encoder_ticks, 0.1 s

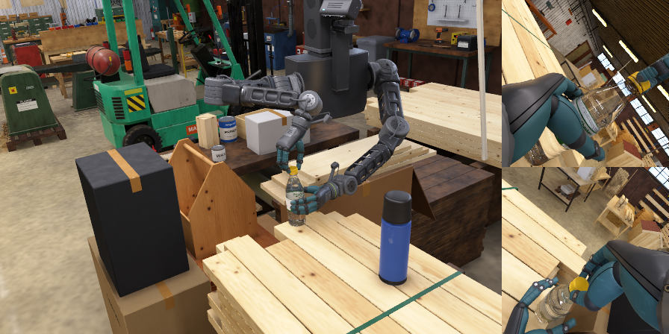R joints 125 68 -121 121 70 -105 120, 465 -388 1482, -1 0 -100, 28 -96 -1, 21, tips 24 26 124, 22 65 125, 6 60 124, -10 43 55. L joints 55 -14 -91 51 -133 -15 -79, 464 -387 1369, -34 -94 2, -94 34 0, 89, tips 15 5 124, 21 -99 125, 4 -99 125, -13 -99 122. Torso joints 757. Base. Camera 1707 -914 2090, -87 27 -40, 33 94 -8
3466,2817,672,3421,2849,855,3410,21,24,26,124,22,65,125,6,60,124,-10,43,55,2674,1883,1013,2627,536,1872,1151,89,15,5,124,21,-99,125,4,-99,125,-13,-99,122,757,0,0,2048

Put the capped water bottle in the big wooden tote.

3467,2817,672,3420,2850,854,3410,7,19,54,113,20,46,118,6,50,119,-10,43,55,2674,1883,1014,2626,536,1871,1151,89,15,6,124,21,-98,126,4,-99,125,-13,-99,121,757,0,0,2048
